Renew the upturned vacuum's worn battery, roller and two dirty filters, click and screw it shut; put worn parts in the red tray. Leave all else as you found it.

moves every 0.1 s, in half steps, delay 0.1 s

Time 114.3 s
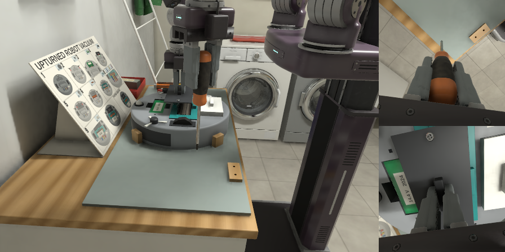C527 R491581460501600501600499496011e533478487 L507544371500600500585500552030e553446403

R432514498
R458520501
R482514502
hold
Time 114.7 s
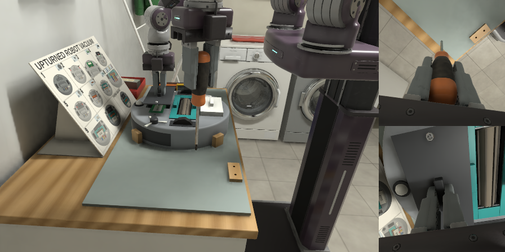C527 R478585459501600500600499495011e528487487 L507544371500600500585500552030e553446403

R503500501
hold
R501502502
R501516502
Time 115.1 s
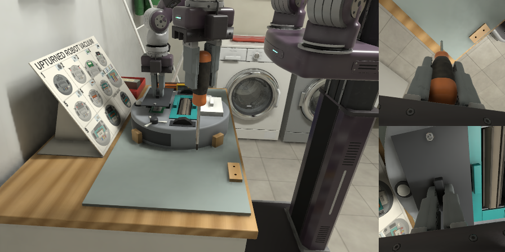C527 R478585459500600500600500495011e528487487 L507544371500600501585500552030e553446403

R501532502
R502528503
R501516502
R503508501
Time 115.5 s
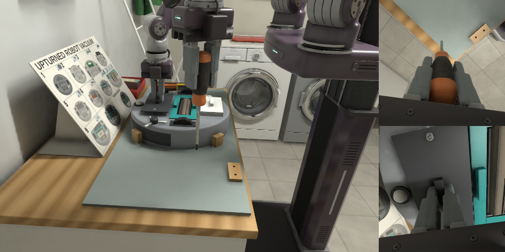C527 R478591459501600500600499495011e526492487 L507544371500600500585500552030e553446403

R503508501
R504506502
R502506503
R502504503
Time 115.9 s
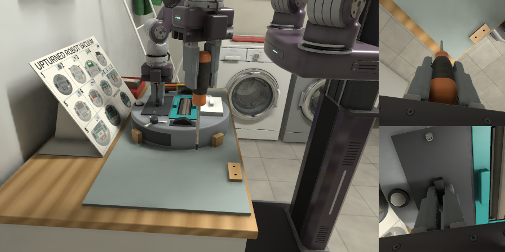C527 R478593459500600500600500495011e526493487 L507544371500600500585500552030e553446403

hold
hold
R499500498
R498500497
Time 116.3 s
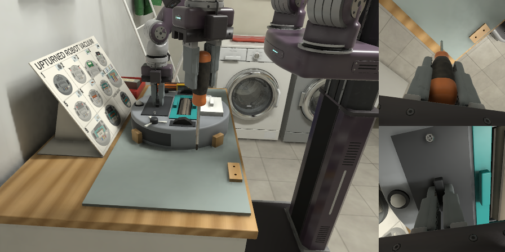C527 R478593459500600500600500495011e526493487 L507544371500600501585500552030e553446403

R502500496
R508500497
R508500502
R507500507
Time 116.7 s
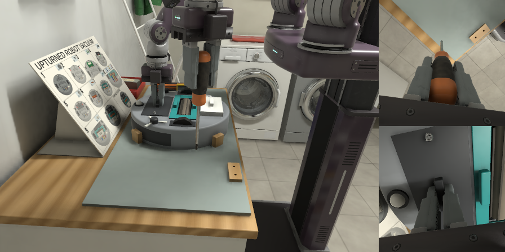C527 R478593459500600500600500495011e526493486 L506544371500600500585499552030e553446403

R501500509
R495500508
R498498504
R503496501
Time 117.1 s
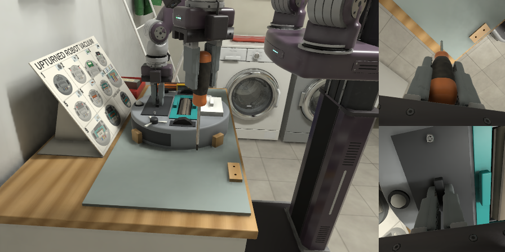C527 R478593460500600500600500495011e526493487 L507544371500600501585500552030e553446403

R503494501
R503492501
hold
R503496501
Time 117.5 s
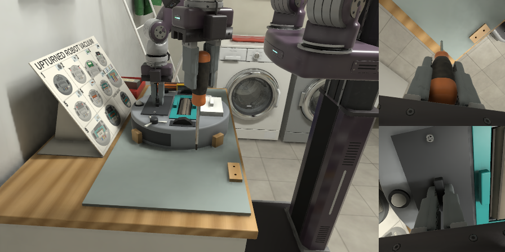C527 R478592459500600500600500495011e526492487 L507544371500600501585500552030e553446403

R503502501
R501506502
hold
hold
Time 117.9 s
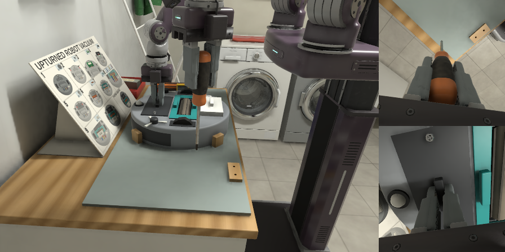C527 R478593459500600500600500495011e526493487 L507544371500600500585500552030e553446403

R503502501500500500521
hold
hold
R502500503
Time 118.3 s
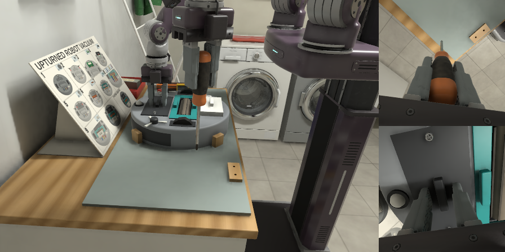C527 R478593459500600500600500495032e526493487 L507544371500600501585500552030e553446403

L500498507500498500500
L489498535500492500500
L475498568500482500500
L463498595500476500500
R502496503 L459498610500472500500
